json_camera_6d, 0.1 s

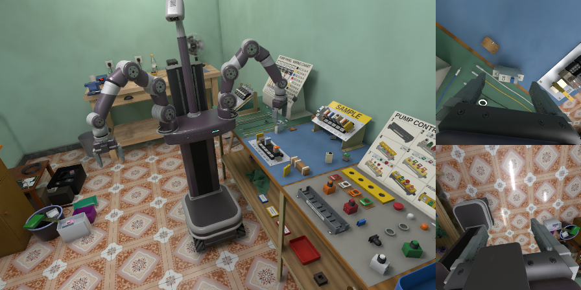R -522 81 1224, 10 86 51, -94 24 -22, 94. L 388 -172 1554, 10 86 50, -68 43 -60, 94. Base. Camera 776, -10 -86 -51
{"right": {"position": [-0.522, 0.081, 1.224], "rotation": [0.314, 0.456, -0.832, -0.944, 0.244, -0.222], "gripper": 0.094}, "left": {"position": [0.388, -0.172, 1.554], "rotation": [0.731, 0.278, -0.623, -0.675, 0.425, -0.603], "gripper": 0.094}, "base": [0.000, 0.000, 0.000]}

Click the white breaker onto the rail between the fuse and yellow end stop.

{"right": {"position": [-0.522, 0.081, 1.224], "rotation": [0.314, 0.456, -0.833, -0.944, 0.244, -0.223], "gripper": 0.094}, "left": {"position": [0.388, -0.164, 1.559], "rotation": [0.731, 0.276, -0.624, -0.674, 0.432, -0.599], "gripper": 0.094}, "base": [0.000, 0.000, 0.000]}
